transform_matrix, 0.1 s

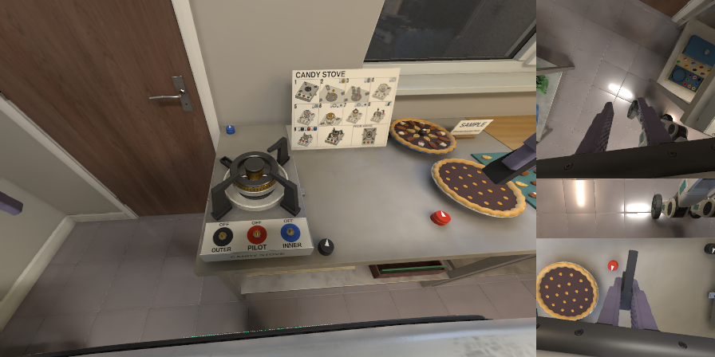R 353 -489 266, 0 0 -100, 16 99 0, 15. L 330 450 228, 0 0 -100, 54 -84 0, 44. Base. Camera 148 -6 494, 65 -5 -76, -7 -100 0
right matrix: -0.988 0.156 -0.002 0.353 0.156 0.988 -0.001 -0.489 0.002 -0.002 -1.000 0.266; gripper: 0.015
left matrix: 0.839 0.544 -0.001 0.330 0.544 -0.839 -0.002 0.450 -0.002 0.001 -1.000 0.228; gripper: 0.044
base: 0.000 0.000 0.000

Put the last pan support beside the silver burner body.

right matrix: -0.988 0.156 0.000 0.353 0.156 0.988 -0.002 -0.488 0.000 -0.002 -1.000 0.268; gripper: 0.000
base: 0.000 0.000 0.020
